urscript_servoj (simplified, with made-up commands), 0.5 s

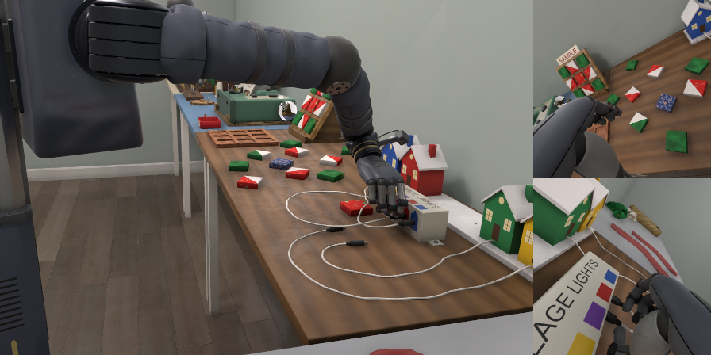R joints 86 9 -127 53 -95 104 -27, 584 -258 33, -7 -27 -96, -32 -91 27, 11, tips 18 29 106, 17 66 108, 6 43 72, -10 41 63, -22 40 58. L joints 40 58 -14 118 58 -97 31, 506 343 256, 0 0 -100, -100 0 0, 96, tips 15 12 123, 21 -106 124, 4 -106 125, -13 -107 122, -28 -104 102. Torso joints 687. Camera -151 -888 412, 53 79 -30, 83 -55 2
right: servoj([1.4942, 0.1548, -2.2157, 0.9191, -1.6632, 1.8213, -0.4707])
right: rq_move(225)
right: set_thumb([0.018, 0.029, 0.106])
right: set_index([0.017, 0.066, 0.108])
right: set_middle([0.006, 0.043, 0.072])
right: set_ring([-0.010, 0.041, 0.063])
right: set_little([-0.022, 0.040, 0.058])
left: servoj([0.7057, 1.0168, -0.2376, 2.0659, 1.0084, -1.6966, 0.5443])
left: rq_move(0)
left: set_thumb([0.015, 0.012, 0.123])
left: set_index([0.021, -0.106, 0.124])
left: set_middle([0.004, -0.106, 0.125])
left: set_ring([-0.013, -0.107, 0.122])
left: set_little([-0.028, -0.104, 0.102])
set_torso([0.687])

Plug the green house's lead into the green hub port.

right: servoj([1.5843, 0.3123, -2.1683, 1.2535, -1.6191, 1.8186, -0.2828])
right: rq_move(215)
right: set_thumb([0.018, 0.026, 0.106])
right: set_index([0.017, 0.068, 0.108])
right: set_middle([0.006, 0.043, 0.074])
right: set_ring([-0.010, 0.041, 0.065])
right: set_little([-0.021, 0.040, 0.059])
left: servoj([0.7061, 1.0167, -0.2377, 2.0674, 1.0083, -1.6976, 0.5454])
